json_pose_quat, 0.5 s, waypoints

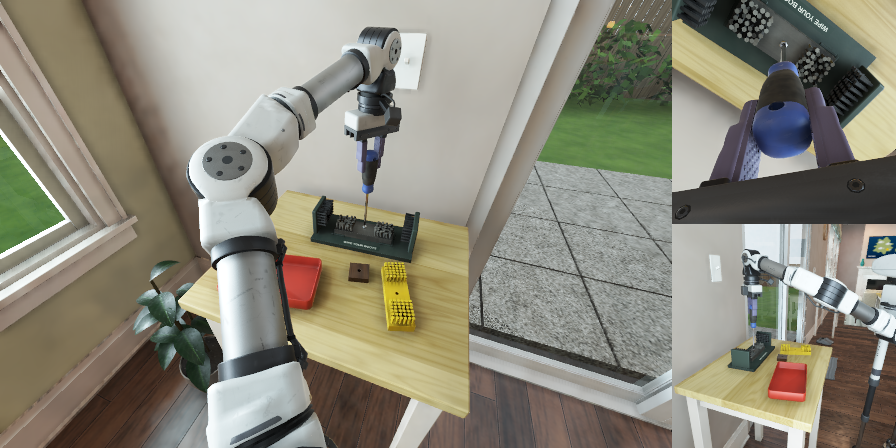R 793 -237 221, 1 0 -100, -28 96 0, 32. Base. Head -14 38. Camera 254 -21 503, 76 -19 -62, -25 -97 0
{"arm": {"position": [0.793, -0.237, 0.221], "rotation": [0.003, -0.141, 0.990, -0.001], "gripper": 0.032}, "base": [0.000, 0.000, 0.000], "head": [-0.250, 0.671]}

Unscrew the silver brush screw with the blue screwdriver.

{"arm": {"position": [0.792, -0.240, 0.221], "rotation": [0.005, 0.436, 0.900, -0.001], "gripper": 0.022}, "head": [-0.248, 0.671]}
